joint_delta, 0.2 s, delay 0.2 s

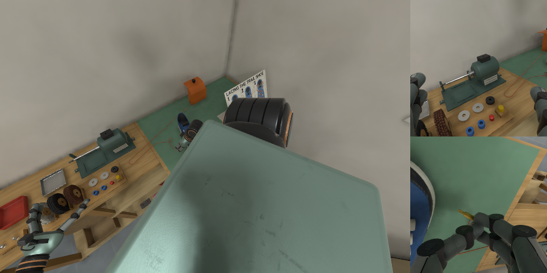R joints -22 33 105 39 -55 -75, 401 -344 905, 41 17 -89, 11 97 23, 0, tips 0 -2 143, 12 3 146, -12 2 145. L joints 5 12 87 86 -53 -1, 588 135 1075, 62 -76 -19, -78 -59 -20, 126, tips 0 75 145, 12 -74 147, -12 -74 147. Torso joints 901. Base. Head -62 57. Camera 84 -60 1649, 25 -48 -84, -89 -46 0

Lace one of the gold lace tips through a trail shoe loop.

R424728451765575388500t500515491i500487493m500488494 L501500499501500499500 B500500500 E501500
